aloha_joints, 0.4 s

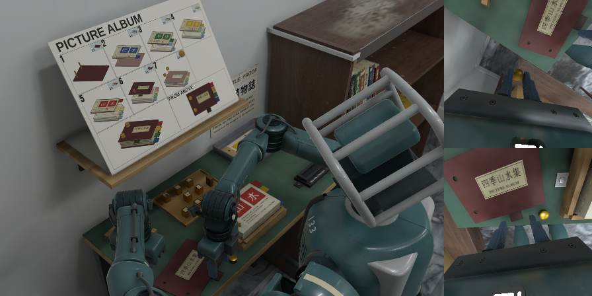R joints 94 -1 -90 99 -86 90 -82, 328 92 41, 0 -1 -100, 2 -100 1, 46. L joints 129 49 -125 106 113 -81 148, 437 245 105, -1 0 -100, -98 -17 1, 21. Torso joints 254. Base. Camera -75 708 970, 43 -67 -61, -84 -54 0
[2.254, 0.848, -2.184, 1.853, 1.977, -1.408, 2.575, 0.19, 1.648, -0.015, -1.577, 1.727, -1.496, 1.565, -1.424, 0.42, 0.254, 0.000, 0.000, 0.000]

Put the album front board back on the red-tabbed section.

[2.254, 0.849, -2.184, 1.853, 1.977, -1.408, 2.575, 0.00, 1.641, -0.025, -1.582, 1.716, -1.508, 1.557, -1.480, 0.42, 0.254, 0.000, 0.000, 0.000]
